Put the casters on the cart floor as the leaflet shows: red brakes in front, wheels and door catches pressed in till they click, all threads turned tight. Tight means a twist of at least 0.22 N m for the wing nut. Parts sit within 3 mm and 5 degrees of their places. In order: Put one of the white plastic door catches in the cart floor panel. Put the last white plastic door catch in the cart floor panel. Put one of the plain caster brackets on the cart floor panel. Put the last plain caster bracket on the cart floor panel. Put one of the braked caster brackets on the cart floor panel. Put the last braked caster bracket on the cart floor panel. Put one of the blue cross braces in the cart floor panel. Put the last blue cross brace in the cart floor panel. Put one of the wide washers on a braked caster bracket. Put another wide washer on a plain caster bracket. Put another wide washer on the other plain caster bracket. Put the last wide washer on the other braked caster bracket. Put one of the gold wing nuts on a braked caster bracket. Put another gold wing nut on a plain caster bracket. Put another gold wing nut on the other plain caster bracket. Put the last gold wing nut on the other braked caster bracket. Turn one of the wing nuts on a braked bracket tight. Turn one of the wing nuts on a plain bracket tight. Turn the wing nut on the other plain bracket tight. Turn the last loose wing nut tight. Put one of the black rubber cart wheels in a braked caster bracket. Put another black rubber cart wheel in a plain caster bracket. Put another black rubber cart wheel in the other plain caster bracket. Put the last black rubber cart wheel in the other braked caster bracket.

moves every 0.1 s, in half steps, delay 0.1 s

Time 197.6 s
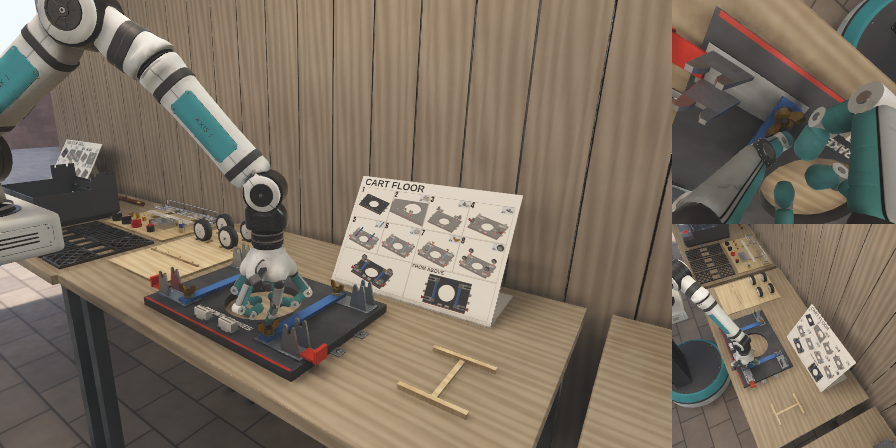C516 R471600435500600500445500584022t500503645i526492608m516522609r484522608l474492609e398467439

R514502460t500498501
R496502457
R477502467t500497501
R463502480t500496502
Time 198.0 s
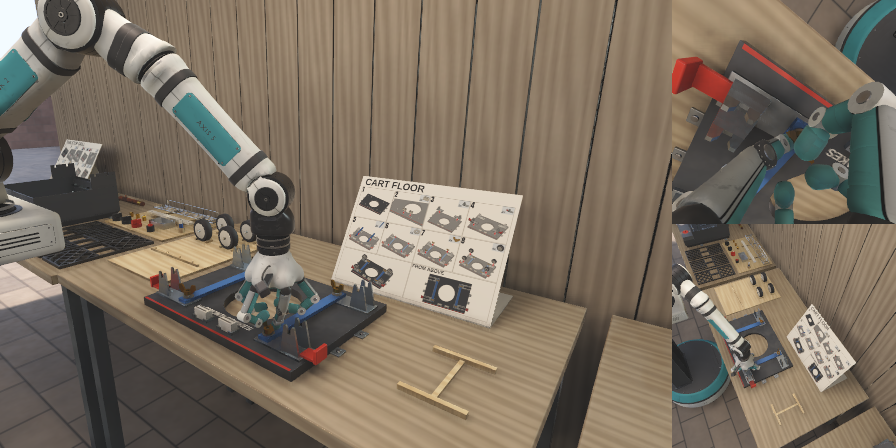C516 R473600428500600500445500583023t500504644i526492608m516522609r484522608l474492609e399469436

R457502500t500495502
R461502516
R474502532t500499500
R492502542t500501500
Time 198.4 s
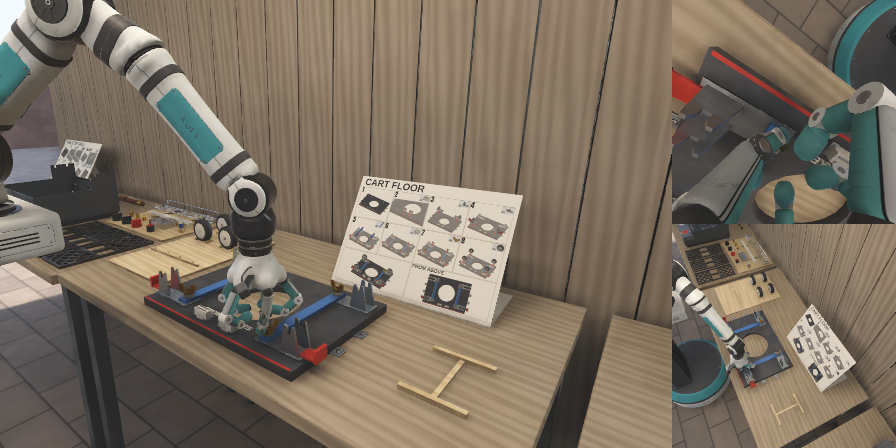C516 R465601428500600500445500584023t500496648i526492608m516522609r484522608l474492609e395465435

R512504539t500501500
R528502531
R540502512t500504498
R543502494t500504498
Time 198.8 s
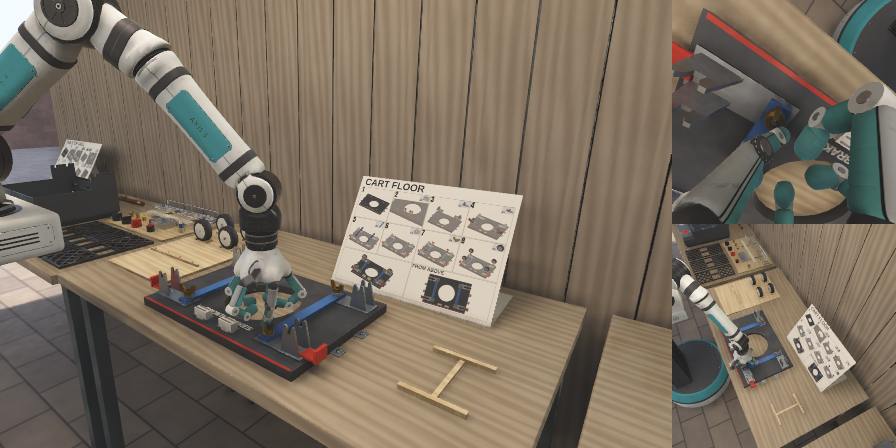C516 R468601435499600500445500584022t500497648i526492608m516522609r484522608l474492609e396465439

R539502479
R524502467
R501502460t500496502
R482502465t500495503
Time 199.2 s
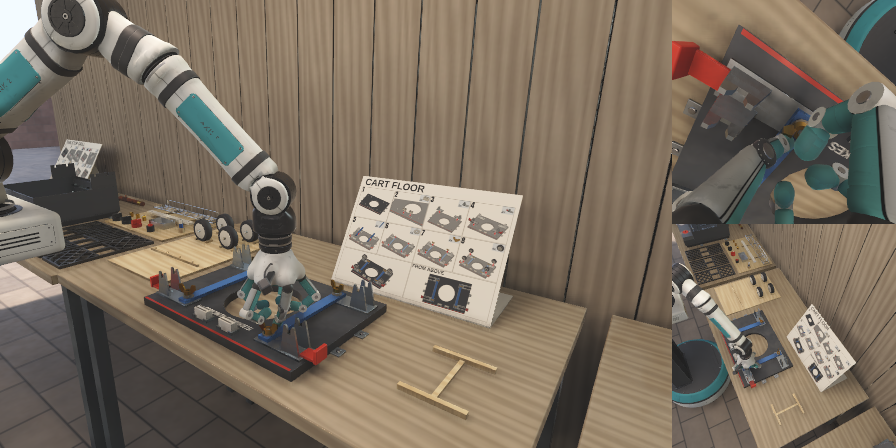C516 R474601430500600500445500583023t500504644i526492608m516522609r484522608l474492609e399469437

R473502476
R472502489t500496502
R475502498t500498501
R477502504
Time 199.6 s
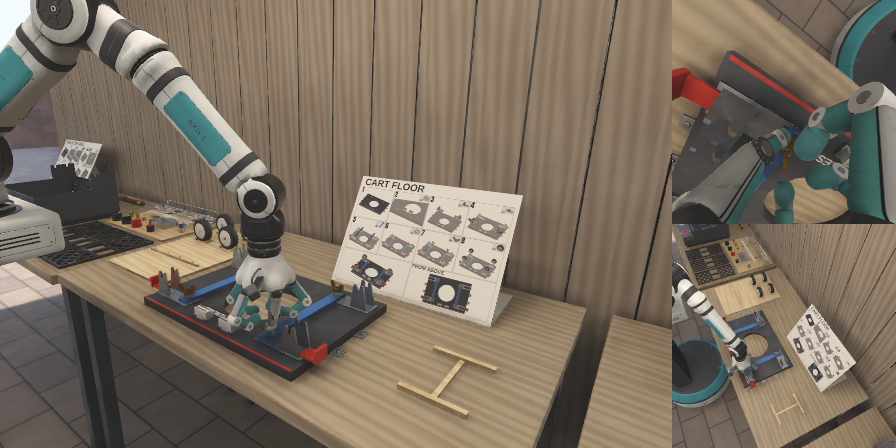C516 R469601426500600500445500583022t500497648i526492608m516522609r484522608l474492609e397467434

R478502511t500502499
R482502517t500504498
R484502519t500506497
R485502522t500507497
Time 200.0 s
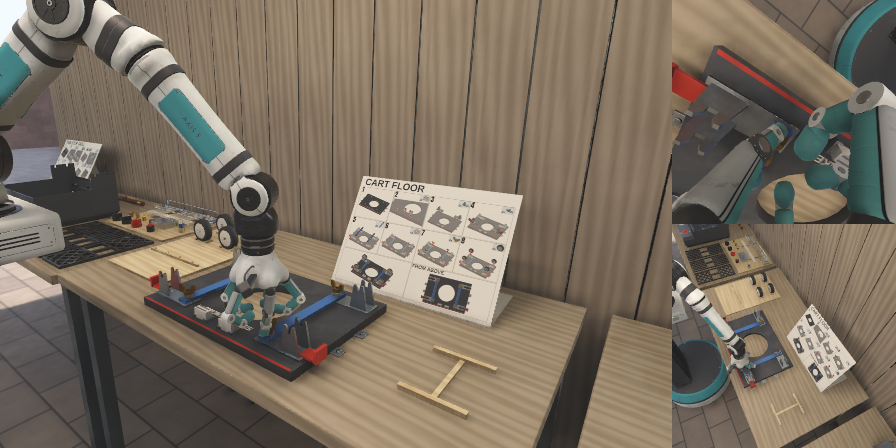C516 R467600428501600500445501583026t500491651i526492608m516522609r484522608l474492609e396465435

R484504524
R485504526t500513494
R487506521t500516493
Rt500519491
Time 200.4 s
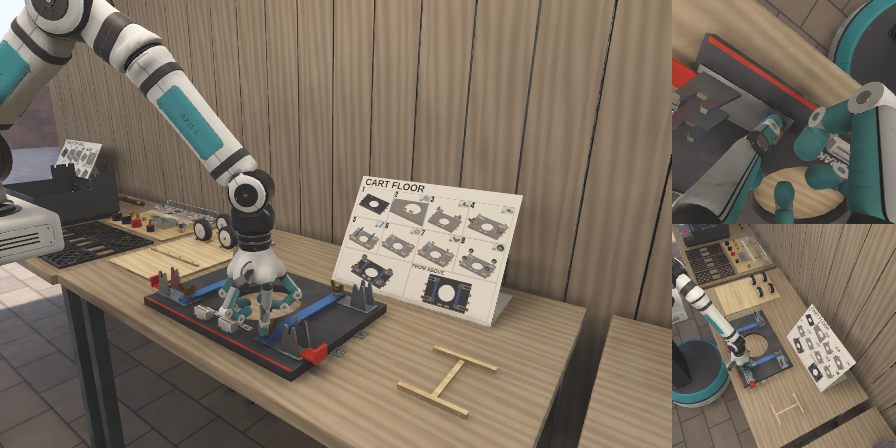C516 R465600431501600499445501584032t500482654i526492608m516522609r484522608l474492609e394463437

Rt500522490
Rt500524489
Rt500526487
R492506514t500528486
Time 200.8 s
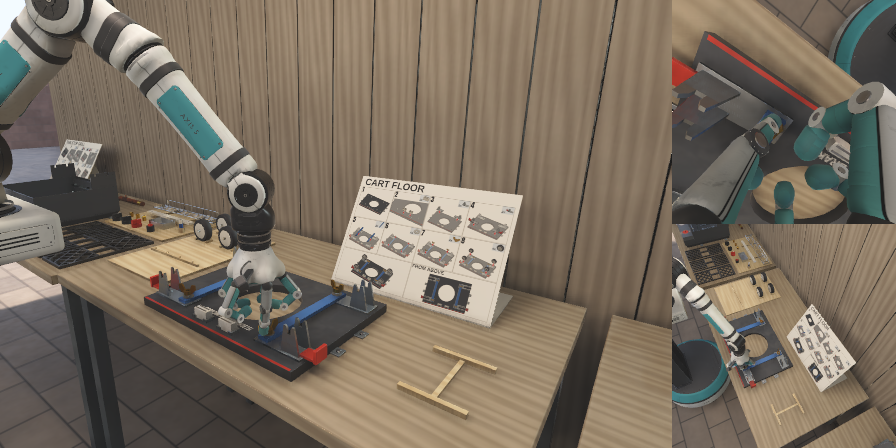C516 R465600431501600499445501584032t500482654i526492608m516522609r484522608l474492609e394463437

Rt500530484
R492506514t500531484
Rt500532482
Rt500534481
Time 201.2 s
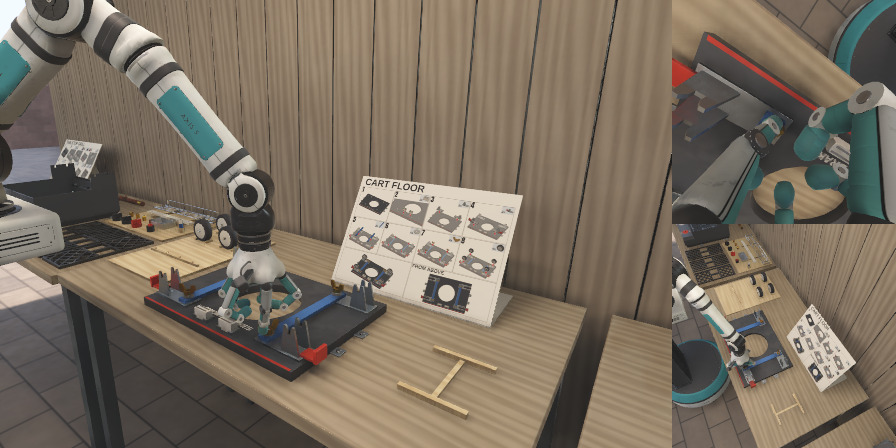C516 R465600431501600499445501584031t500484653i526492608m516522609r484522608l474492609e394463437

R491504518t500534480
Rt500535479
Rt500536478
Rt500536477
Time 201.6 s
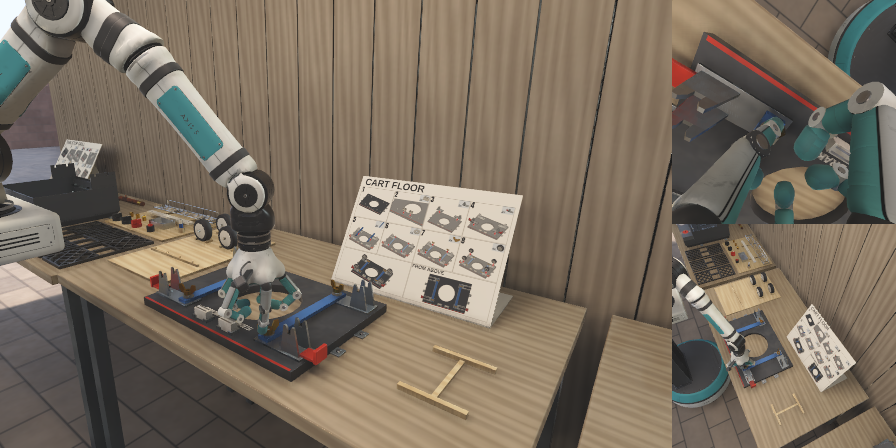C516 R465600431501600499445502584030t500486653i526492608m516522609r484522608l474492609e394463437

R492504519
hold
R493504517t500536476
R498502506
R502500496t500536475
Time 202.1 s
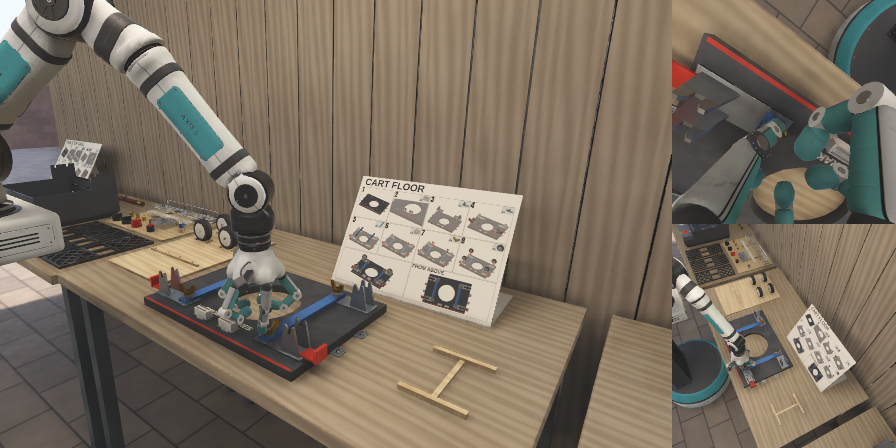C516 R465600431501600499445502584028t500488652i526492608m516522609r484522608l474492609e394463437

R503496493t500535474
R503488493t500533474
R500476496t500531474
R498468504
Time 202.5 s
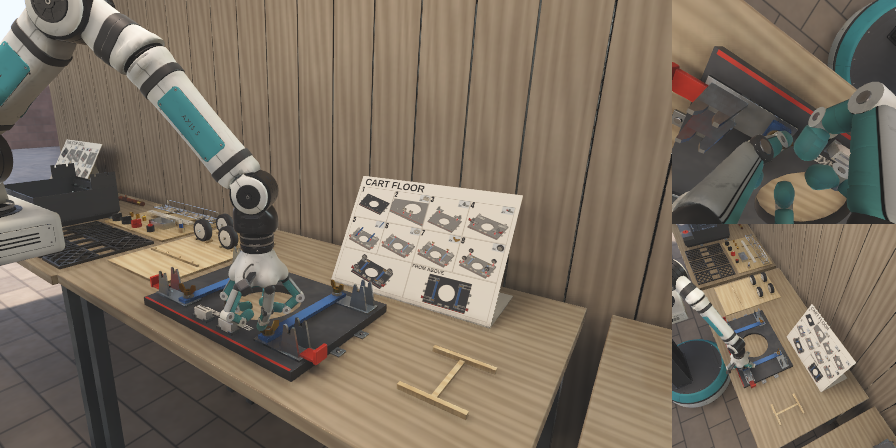C516 R467599427500600499445501583023t500505643i526492608m516522609r484522608l474492609e395464435

R503468510t500507494
R517470518t500486514
R536474543500498500500t500478520
R557480567500494500500
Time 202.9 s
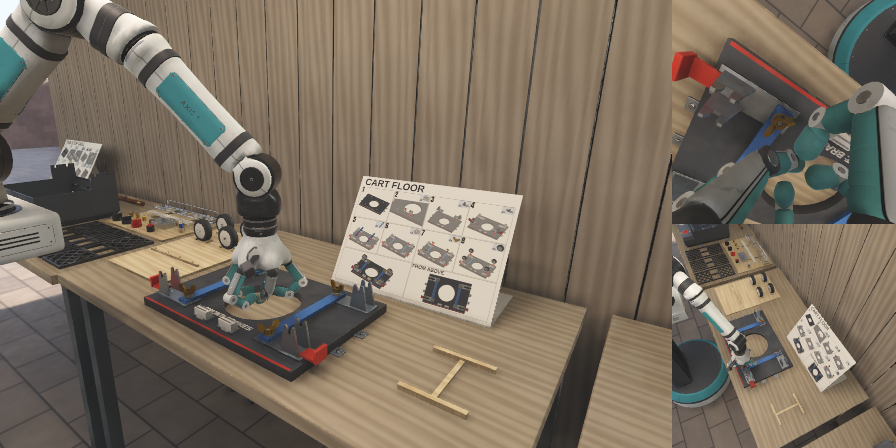C516 R469592431500600500445500583031t500517635i526492608m516522609r484522608l474492609e393462437

R568490582500492500500t500488508
R572496588500492500500
R574500589500492500500t500496502
R574502589501492498500
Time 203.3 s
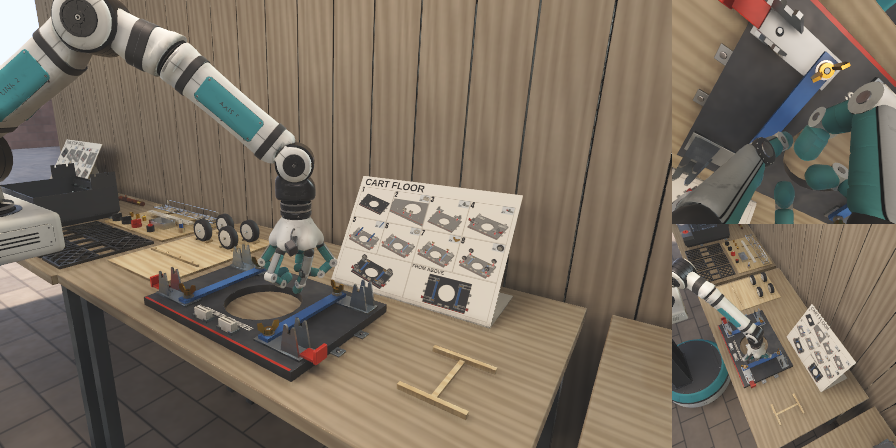C516 R484589449500600499440500580021t500501646i526492608m516522609r484522608l474492609e399468444

R574502589501492498500
R572500588501492498500
R567502579501494498500
R555504566503496499500
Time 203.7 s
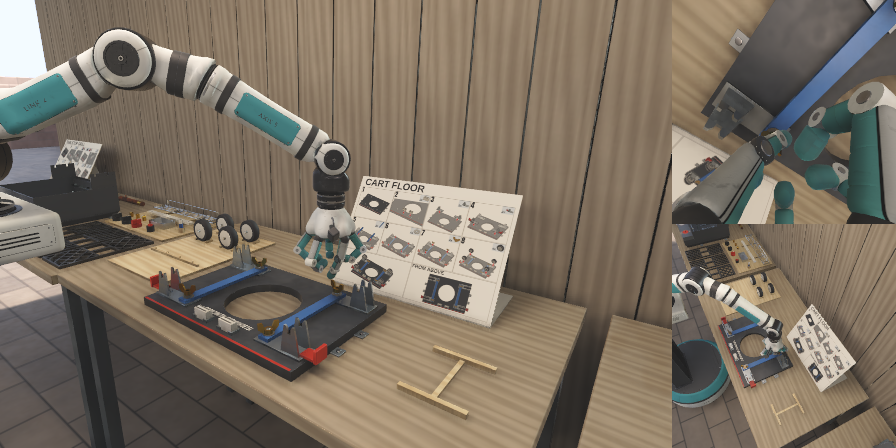C516 R500589468500600499435501576020t500500646i526492608m516522609r484522608l474492609e408482453

R533510540
R514514519501498498500
R504510506
hold
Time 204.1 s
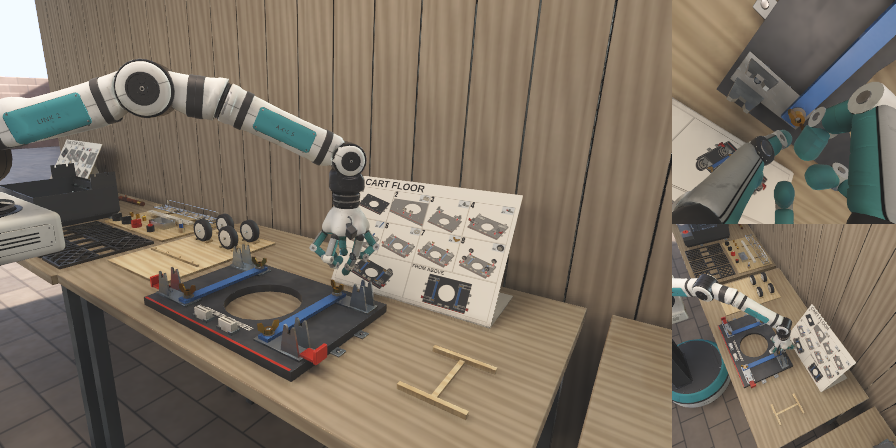C516 R507591476500600500434500575020t500500646i526492608m516522609r484522608l474492609e413494458

hold
hold
hold
R497512497
R497524497
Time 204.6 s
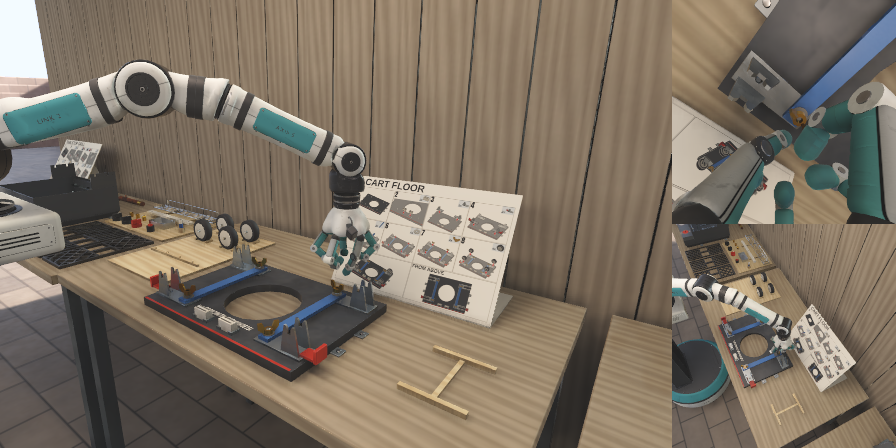C516 R507592476500600500434500575020t500500646i526492608m516522609r484522608l474492609e413495458

R499532497
R499530497
R499524493
R496518490
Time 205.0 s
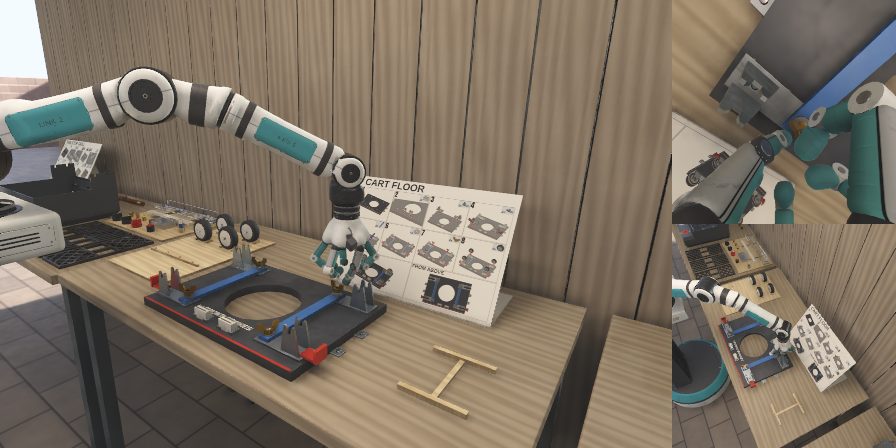C516 R507598475500600500434500575020t500500646i526492608m516522609r484522608l474492609e414497458

R485510479
R473502472
R463500480
R458500498
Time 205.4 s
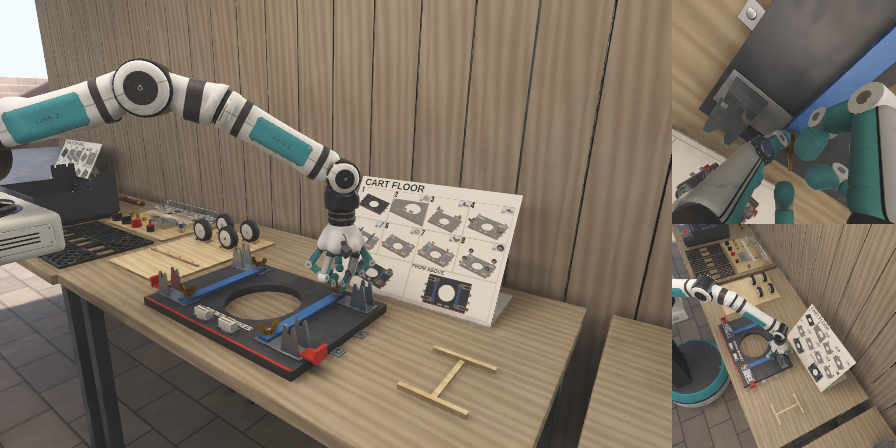C516 R503600471501600500434500575020t500499647i526492608m516522609r484522608l474492609e413494456

R465500518
R476500533t500502499
R494502541t500503499
R513502538t500504498
